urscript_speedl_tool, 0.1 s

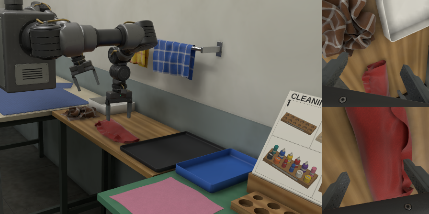R -167 523 1648, 0 100 -1, -85 0 -53, 93. L -347 436 1869, 36 93 -5, 93 -35 12, 90. Base. Camera 598, 1 27 96, 100 -5 0

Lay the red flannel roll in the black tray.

speedl(in_tool([0.002, 0.013, 0.048, 0.00, 0.00, 0.00]), a=5) # right
rq_move(46) # right
speedl(in_tool([0.000, 0.000, 0.000, 0.00, 0.00, 0.00]), a=5) # left
rq_move(46) # left
set_base([0.000, 0.000, 0.00])
